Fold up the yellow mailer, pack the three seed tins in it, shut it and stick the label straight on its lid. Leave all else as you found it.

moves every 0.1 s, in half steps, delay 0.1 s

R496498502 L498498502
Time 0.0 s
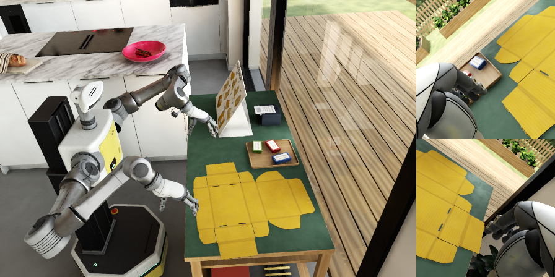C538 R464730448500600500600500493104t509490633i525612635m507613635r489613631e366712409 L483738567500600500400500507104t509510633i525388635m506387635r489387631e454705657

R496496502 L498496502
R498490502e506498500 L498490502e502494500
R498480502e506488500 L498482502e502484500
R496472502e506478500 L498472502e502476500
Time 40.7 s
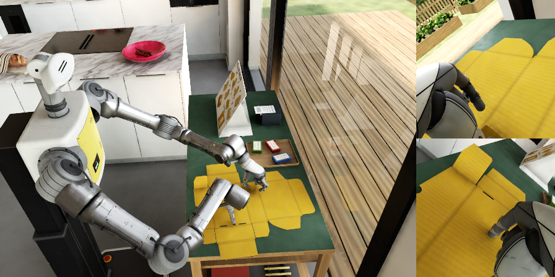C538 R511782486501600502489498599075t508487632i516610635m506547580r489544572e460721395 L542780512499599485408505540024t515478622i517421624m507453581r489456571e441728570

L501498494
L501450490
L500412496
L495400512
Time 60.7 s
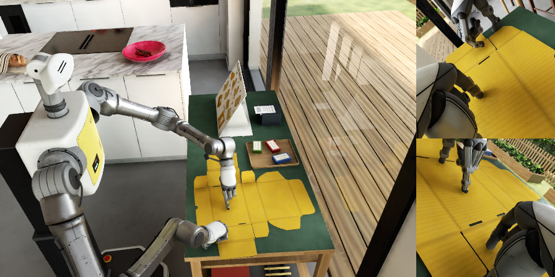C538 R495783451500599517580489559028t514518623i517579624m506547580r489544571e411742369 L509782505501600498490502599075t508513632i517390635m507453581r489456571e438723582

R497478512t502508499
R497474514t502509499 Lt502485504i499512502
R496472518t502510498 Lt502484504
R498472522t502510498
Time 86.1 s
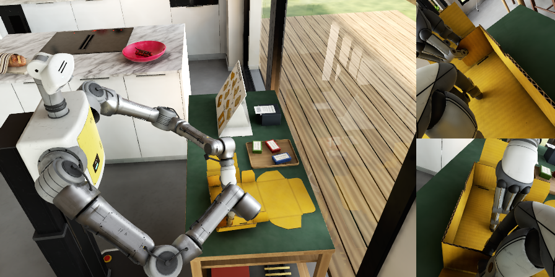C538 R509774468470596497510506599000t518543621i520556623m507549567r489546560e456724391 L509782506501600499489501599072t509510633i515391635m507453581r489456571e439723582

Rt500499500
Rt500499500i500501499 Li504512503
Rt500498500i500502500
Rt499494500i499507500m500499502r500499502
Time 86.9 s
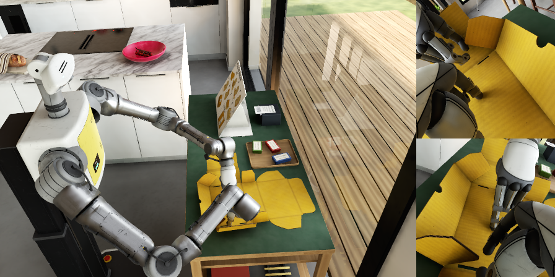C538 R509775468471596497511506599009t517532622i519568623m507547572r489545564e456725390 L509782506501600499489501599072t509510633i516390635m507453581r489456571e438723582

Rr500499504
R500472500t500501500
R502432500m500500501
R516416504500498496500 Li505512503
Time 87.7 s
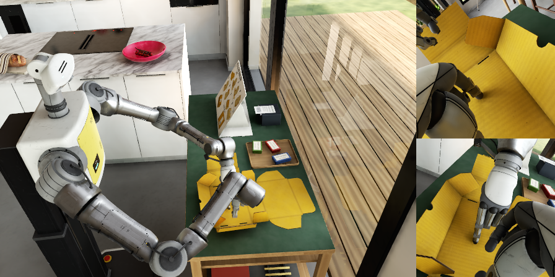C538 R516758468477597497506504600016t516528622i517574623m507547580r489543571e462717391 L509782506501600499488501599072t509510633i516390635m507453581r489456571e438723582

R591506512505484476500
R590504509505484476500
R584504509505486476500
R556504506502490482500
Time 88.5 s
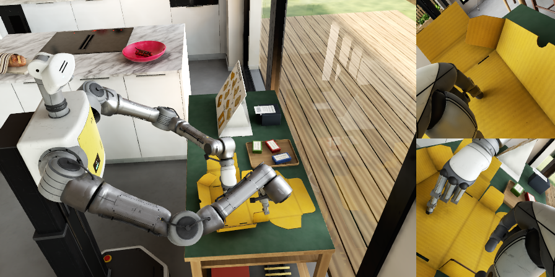C538 R544759471500600500490500600016t516528622i517574623m507547580r489543571e473707408 L509782506501600499488501599072t509510633i517390635m507453581r489456571e438723582

R504522500500498500500
R508550503500496500500
R508558503
R504550502
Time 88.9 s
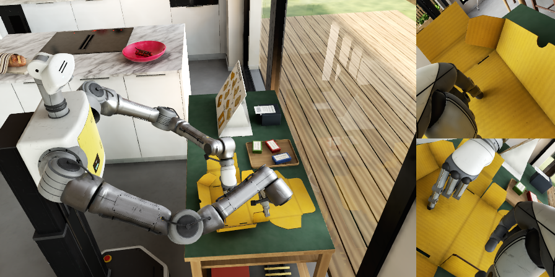C538 R545764471500600500489500599016t516528622i517574623m507547580r489543571e473707411 L509782506501600499488501599073t509511633i517390635m507453581r489456571e438723582

R500530502
hold
Lt502489503
hold
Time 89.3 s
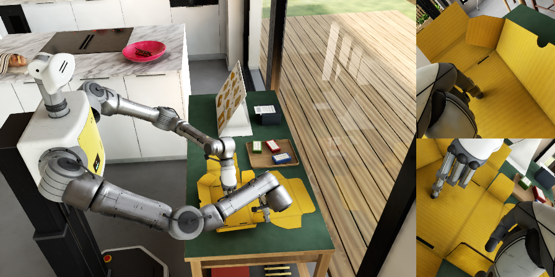C538 R546771472500600500489500599016t516528622i517574623m507547580r489543571e473708414 L509782506501600499488501599073t509511633i517390635m507453581r489456571e438723582

Rt500504500i500496500
Rt501505500
Rt501505500i501495500
Rt501505500i501495500
Rt501504500i501495500
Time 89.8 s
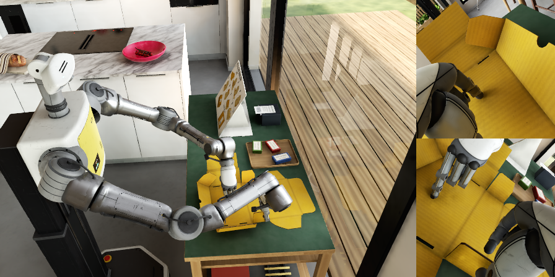C538 R546771472500600500489500599011t517531622i518570624m507547580r489543571e473708414 L509782506501600499488501599073t509510633i517390635m507453581r489456571e438723582

Rt501505500i500495500
Rt501504500i500495500
Rt500504500i500495500
Rt501504500i501495500 Li503512503
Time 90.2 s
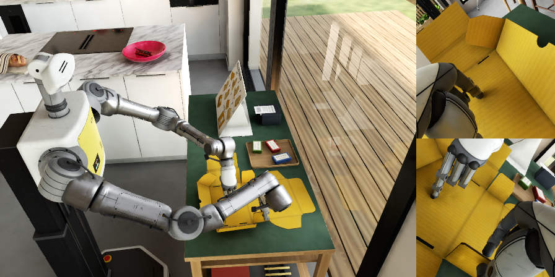C538 R546771472500600500489500599001t518538622i519564624m507547580r489543571e473708414 L509782506501600499488501599073t509510633i517390635m507453581r489456571e438723582

Rt501504500i501495500
Rt501504500i501495500 Lt501490503
Rt500501500i500497499
Rt501511495i502489493m500500498r500500499 Lt501491502
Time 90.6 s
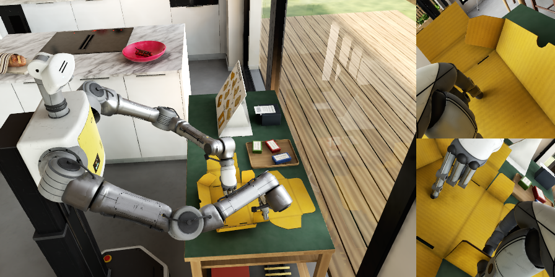C538 R546771472500600500489500599000t518542622i520559624m507547580r489543571e473708414 L509782506501600499488501599072t509510633i516390635m507453581r489456571e438723582

Rt502521490i504481487m500500496r500500497
R496498500500500498500t503526486i505476483
R490494499500500496500t503525487m500500497r500500497 Lt501492502i504512503
R480488496501500492500t503526486m500500497r500500497
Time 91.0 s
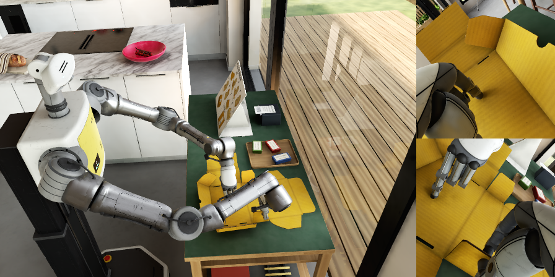C538 R546771472500600500489500599000t519543622i520557623m507547577r489544569e472709413 L509782506501600499489501599073t509511633i516390635m507453581r489456571e438723582

R468486495501498486500t503526486i505476483m500500497r500500497
R456486495502498482500t503525486m500500497r500500497 Lt501493502
R448488495504500480500t503525486m500500497r500501497
R442494496504500478500t503526486m500500497r500501497
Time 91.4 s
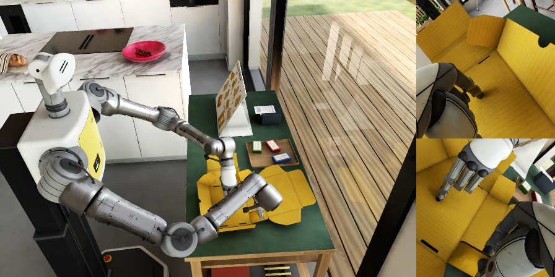C538 R540769471511599500488501599000t519544622i520557624m507547573r489544565e466715402 L509782505501600499489501599073t509511633i518390635m507453581r489456571e438723582

R438504495504498478500t503526486m500500497 Li501512502
R440514496502498480500t503526486m500501498r500501498 Lt501493501i500512502
R444524496502500480500t503526486m500501498
R452530499504500482500t503526486m500501499r500501499 Lt501493501
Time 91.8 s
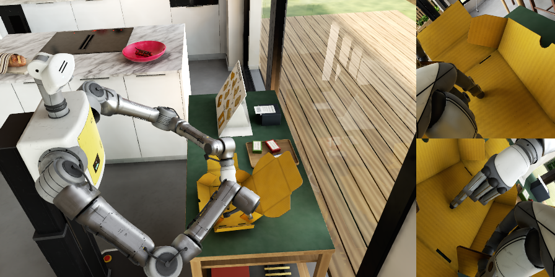C538 R529768469528596503489501599000t519544622i520557624m507547569r489545561e455724388 L509782505501600498489502599073t509511633i519391635m507453581r489456571e439723582

R462532498503498486500t503526486r500501499 Lt501493502i500512503
R474530499501498490500t503526486 Lt501494502i500512503
R482528500501498492500t503526486 Lt501494501i500512502
R490528501t503526487 Lt501494501i500511502
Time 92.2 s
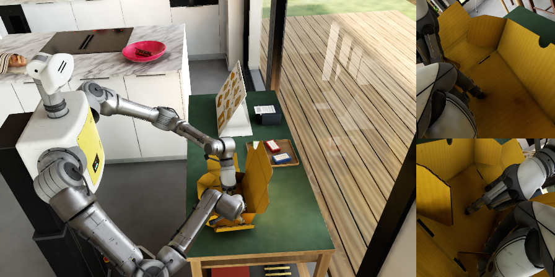C538 R522771469538592505489500599000t519543621i520557624m507548568r489546560e445731383 L509782505501600499490502599073t509511632i518391635m507453581r489456571e439723582

R496528502t503525487 Lt501494501i500511502
R502532502498500500500t503525487
R506536501t502526487 Li500512503
R508532501t503526487 Li500512503
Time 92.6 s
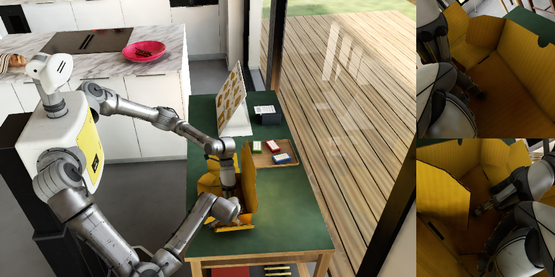C538 R520775469542591505489500599000t519543621i520557623m507548568r489546560e442734383 L509782505501600499490501600073t509511632i517390635m507453581r489456571e439723581

Rt503526488
R508524499t503526488
Rt503526488
Rt503526488
Rt503526488
Rt503526488
Rt503526488
Rt503526488
Rt503526488
Rt503526488
Rt503526488
Rt503526488
Rt503526488
Rt503526488
Rt503526488
Rt503526488
Rt503526488 Li502512503
Rt503526488
Rt503526488
Rt503526488
Rt503526488
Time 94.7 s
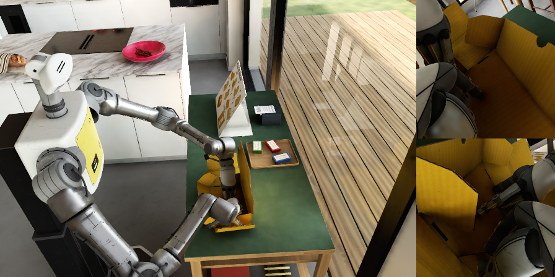C538 R520776469542590505489500599000t518542621i520556622m507548568r489546560e441734383 L509782506501600499490501600073t509511632i516390635m507453581r489456571e439723581

Rt503526488
Rt503526488
Rt503526488
Rt503526488 L496520504t501491503i500510503
Rt503526488 L496500504t502489502i500509501
Rt503526488 L496478504t502486502i500512501
Rt503527487 L498458504t502488500i501512500
Rt503527487 L498446500t501491498i500508497
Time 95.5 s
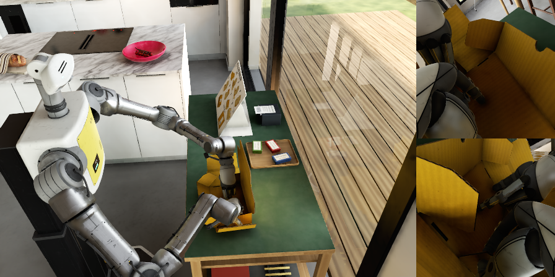C538 R521777469542591505489500599000t518542621i520556622m507548568r489546560e442734383 L508779506500600500490500599055t511498634i516401636m507453581r489456571e439723582

Rt503527487 L498446500t502491495i500508494
Rt503527487 L500448500t502491492i500509491
Rt503527487 L500450500t502491491i500509491
Rt503527487 L500450500t502491493i500509494
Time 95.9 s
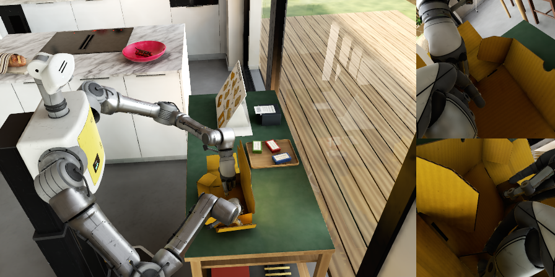C538 R521777469542591505489500599000t518542621i520556622m507548568r489546560e442734383 L508767506500600500490500599036t513486627i516414628m507453581r489456571e440718585

Rt503527487 L500450500t502490496i501509497
Rt503527487 L498450502i500503500
Rt503527487 L491456509500496502500t501495500i501504500
Rt503527487 L484466520499492506500i500504500
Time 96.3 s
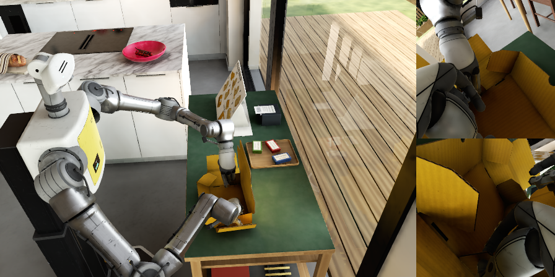C538 R521777469542591505489500599000t518542621i520556622m507548568r489546560e442734383 L508756506500600500489500599021t515475622i517422624m507453581r489456571e442714588

Rt503527487 L475480530499490508500t498506502i500503499m500500499
Rt503527487 L470494535499490508500t500491497i502515495m500500497r500500498
Rt503527487 L466502535501488508500t500497499i500501500m500500499r500501500
Rt503527487 L468504537501488508500m500500501
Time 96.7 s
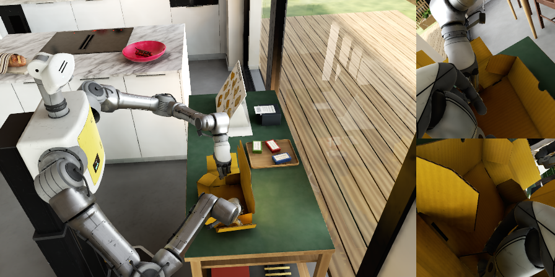C538 R521777469542591505489500599000t518542621i520556622m507548568r489546560e442734383 L502753513495600499482500598012t516472622i519433621m507453579r489456570e438712594

Rt503527487 L468504537499488508500r500500501
Rt503527487 L466506537499488510500
Rt503527487 L466508535501488510500
Rt503527487 L471514531501490508500
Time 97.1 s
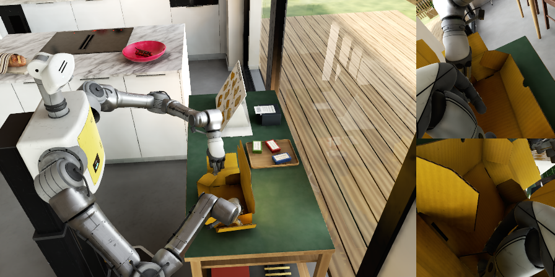C538 R521777469542591505489500599000t518542622i520556622m507548568r489546560e442734383 L494754521489599499473498596016t516472622i517427623m507453580r489457571e431713602

Rt503527487 L482528520499492506500
Rt503527487 L491538511
Rt503527487 L498540504
Rt503527487 L500534500
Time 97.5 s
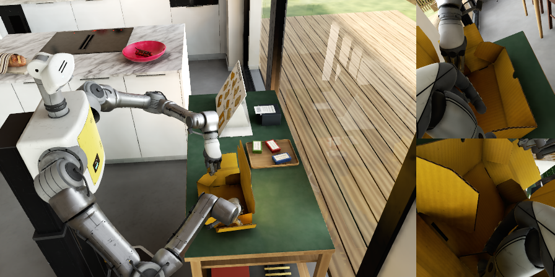C538 R521777469542591505489500599000t518542622i520556622m507548568r489546560e442734383 L490760525486599498468498595016t516472622i517427623m507453580r489457571e425715605

Rt503527487 L500528498
Rt503527487 L500526498
Rt503527487 L500524500
Rt503527487 L500520500
